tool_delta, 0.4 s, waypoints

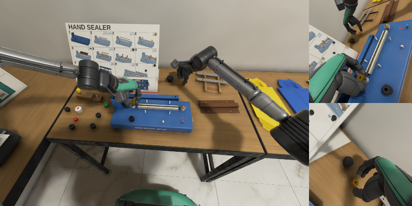R 138 456 508, 0 100 1, -19 -1 98, 33, tips 15 23 124, 24 71 125, 6 71 125, -10 40 66, -21 39 59. L -95 419 334, 0 100 -1, -67 -1 -74, 15, tips 16 -33 124, 24 -61 125, 6 -63 125, -10 -41 65, -21 -39 58. Base. Head 4 43. Camera 497, -1 79 62, 100 1 0

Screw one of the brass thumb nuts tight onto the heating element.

R499500500500500500499t500500500m500500500r500500500l500500500 L499499499500500521485t500490497i499505498m500505498r500500496l501500497 B501500500 E500499
